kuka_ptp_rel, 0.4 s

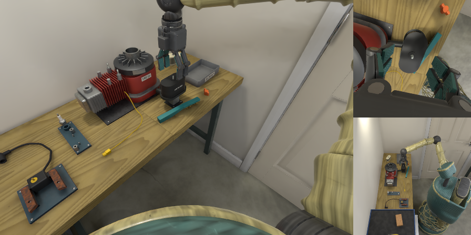R joints 131 43 60 109 -63 -81 -63, 678 -176 161, 0 0 -100, -87 -49 0, 82. Torso joints 413. Base. Camera 127 -24 502, 66 -20 -72, -29 -96 0

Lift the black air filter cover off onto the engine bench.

PTP_REL {A1 -1.47, A2 0.09, A3 -1.89, A4 1.48, A5 -2.03, A6 3.00, A7 0.72}
